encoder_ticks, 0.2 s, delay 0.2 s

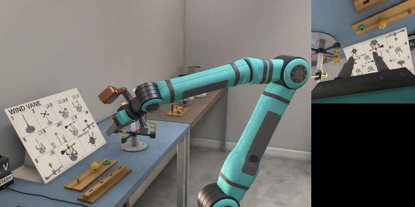R joints -42 -31 133 -44 51 67, 432 172 957, 74 -6 -67, 8 100 -1, 56. Camera -247 1070 1340, 47 -85 -24, -88 -48 -1
1569,1693,3557,1547,2628,2805,56

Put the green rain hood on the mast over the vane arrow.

1565,1742,3629,1468,2564,2943,56
